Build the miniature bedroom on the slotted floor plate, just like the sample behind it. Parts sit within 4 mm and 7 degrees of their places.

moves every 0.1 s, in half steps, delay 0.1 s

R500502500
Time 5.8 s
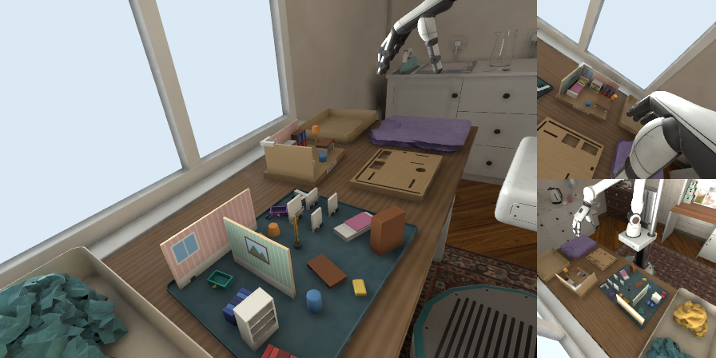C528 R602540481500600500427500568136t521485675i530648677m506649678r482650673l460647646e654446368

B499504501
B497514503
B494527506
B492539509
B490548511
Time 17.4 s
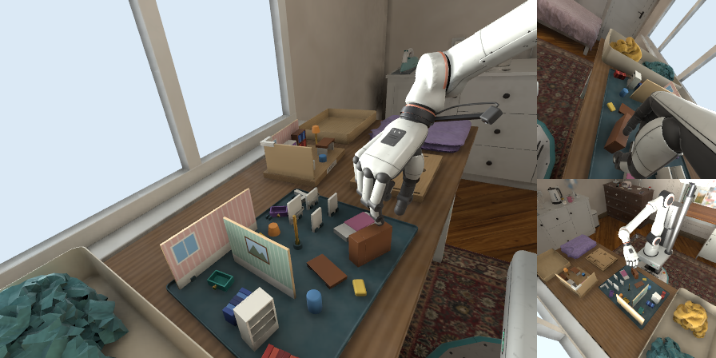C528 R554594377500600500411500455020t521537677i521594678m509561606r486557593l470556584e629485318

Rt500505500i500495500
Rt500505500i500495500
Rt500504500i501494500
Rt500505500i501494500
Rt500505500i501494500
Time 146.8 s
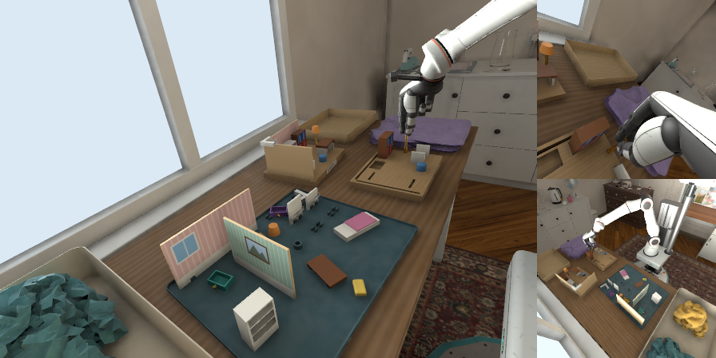C528 R608590486497600502514498599000t521556676i534572678m509574678r486557590l470556581e621490356

R502508500
R500510498
R500510498
R500508498
R500508498
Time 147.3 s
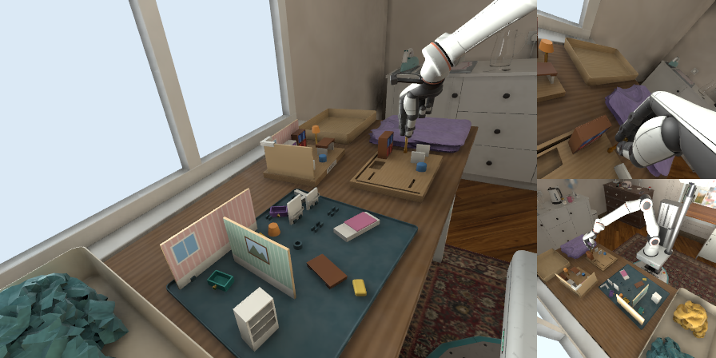C528 R608592486497600502514498599000t521556676i534572678m509574678r486557590l470556581e621491357

R500510498
R498510498
R498510498
R500506498
hold
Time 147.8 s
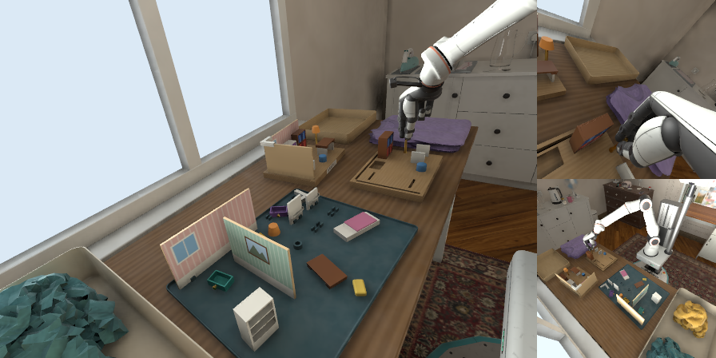C528 R608594486497600502514498599000t521556676i534572678m509574678r486557590l470556581e621491357

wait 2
Rt500499500i500501500m500501500
Rt500490501i502512501m500512501r500500501l500500501
Rt500480501i501522501m500521501r500500503l500500503
Rt500479500i500524500m500520499
Ri499517499m500515499r499500502
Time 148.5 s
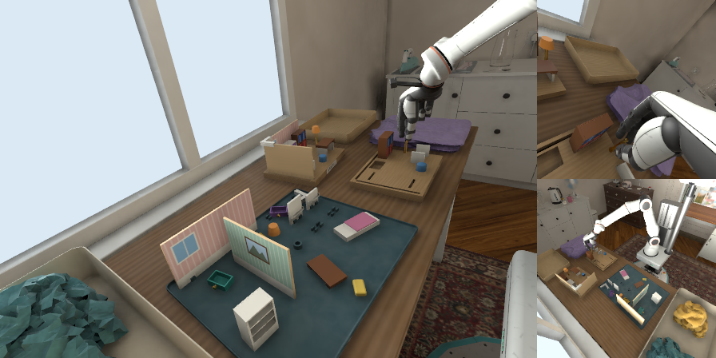C528 R608594486497600502514498599018t521545677i535584679m509586679r486557591l470556583e621491357

Ri499508499
Rr500500501
hold
hold
hold
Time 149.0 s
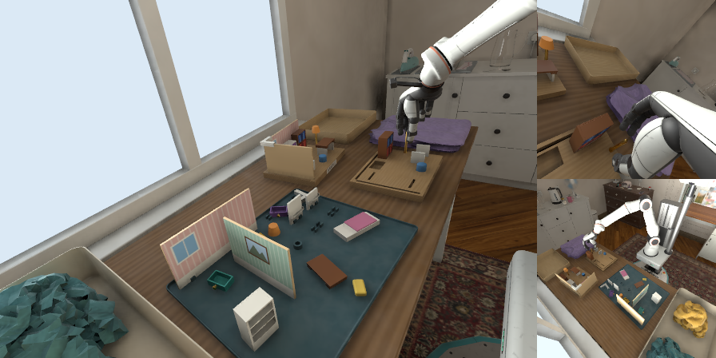C528 R608595486497600502514498599048t521532677i534601678m509601678r486557594l470556584e621491357

hold
hold
R498490498
R498468496
R487448482500498500500
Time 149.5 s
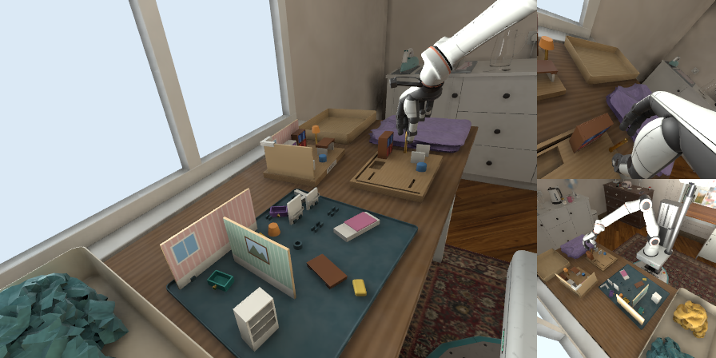C528 R608594486497600502514498599048t521532677i534601678m509601678r486557594l470556584e621491357

R467440459500494500500
R450444438500492500500
R438446426498490500500
R434454422498488500500
R433462418498488500500
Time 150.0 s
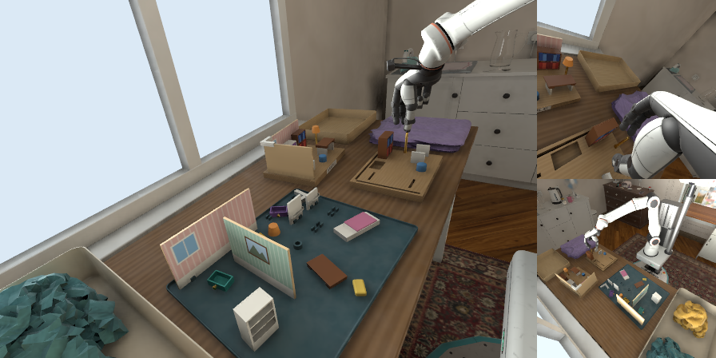C528 R598579474497600503509497600048t521532677i534601678m509601678r486557594l470556584e621487342

R431476416498488500500
R429488414496486500500
R427496414496484500500
R427500412496484500500
R429502414496486502500
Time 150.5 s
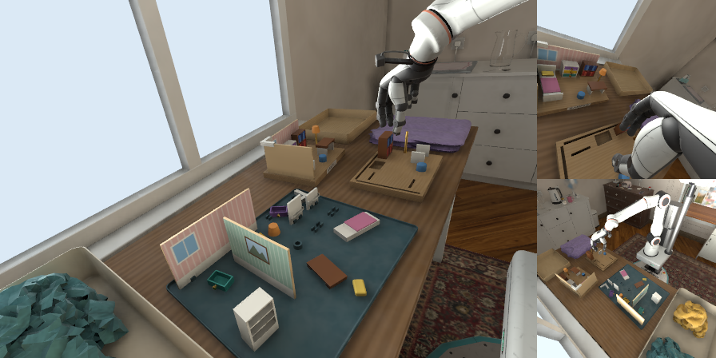C528 R580572451498600503497497600048t521532677i534601678m509601678r486557594l470556584e625485324

R427504414496484502500
R427504414498484500500
R427504414498484500500
R429504414496484502500
R429504414496482502500
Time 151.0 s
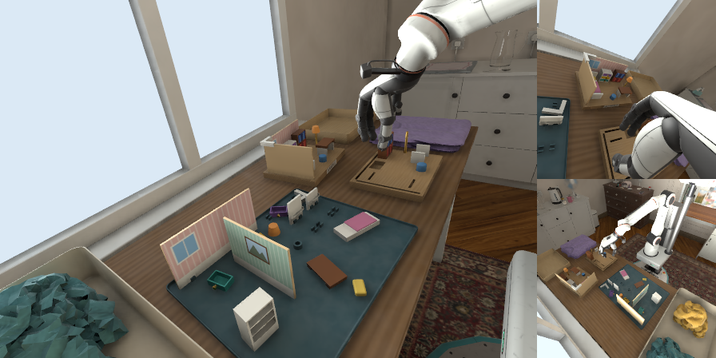C528 R560572428499600503483497598048t521532677i534601678m509601678r486557594l470556584e633486315

R427504414496482500500
R425504412496482500500
R427504414496484502500
R427504414496484502500
R427504414496482500500
